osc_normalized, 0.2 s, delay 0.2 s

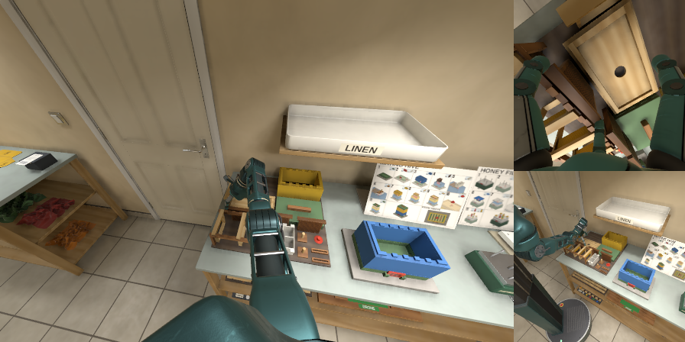R 325 538 967, 12 12 -98, 96 -25 9, 148, tips 0 -83 152, 75 43 151, -69 40 153. Base. Head 55 42. Camera 78 69 1641, 43 61 -67, 82 -57 0

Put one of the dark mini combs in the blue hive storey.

[0.008, 0.002, 0.093, 0.000, 0.000, 0.000, -0.83, 0.000, 0.000, 0.000, 0.000, 0.000, 0.000, 0.000, 0.000, 0.000, 0.000, 0.000, 0.000, 0.000, 0.000]
